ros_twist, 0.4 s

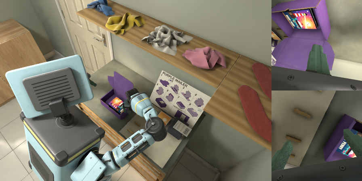R 487 -80 975, 0 0 -100, -61 79 -1, 107. L 439 275 1047, 42 -45 -79, 49 85 -22, 0. Base. Camera 27 -499 2015, 47 40 -79, 65 -76 1

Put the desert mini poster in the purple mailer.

right_twist: {linear: {x: 0.072, y: -0.208, z: 0.009}, angular: {x: 0.01, y: 0.00, z: -0.75}}
right_gripper: {position: 0.107}
left_twist: {linear: {x: 0.000, y: 0.000, z: 0.000}, angular: {x: 0.00, y: 0.00, z: 0.00}}
left_gripper: {position: 0.000}
cmd_vel: {linear: {x: 0.000, y: 0.000}, angular: {z: 0.000}}
